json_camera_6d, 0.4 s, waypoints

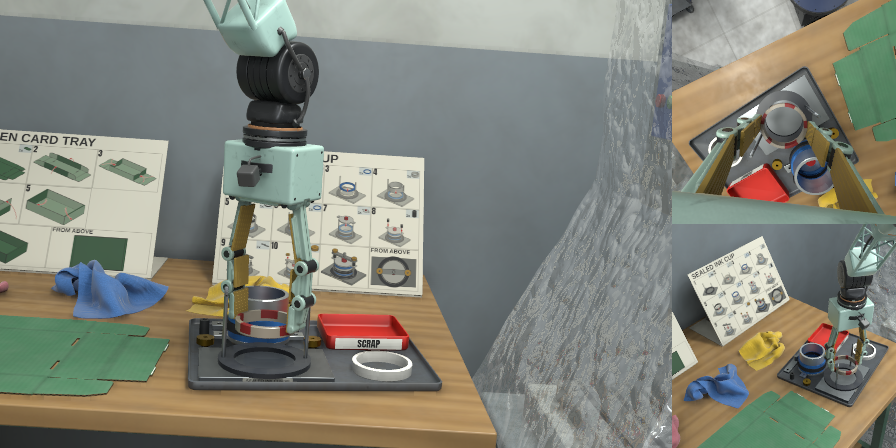R -100 122 1248, -6 98 19, -86 -15 50, 89. Camera 451, 7 -98 -18
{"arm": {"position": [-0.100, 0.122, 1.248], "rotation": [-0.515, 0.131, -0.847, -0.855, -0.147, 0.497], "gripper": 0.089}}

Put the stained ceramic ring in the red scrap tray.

{"arm": {"position": [-0.081, 0.032, 1.247], "rotation": [-0.501, 0.126, -0.856, -0.863, -0.147, 0.483], "gripper": 0.080}}
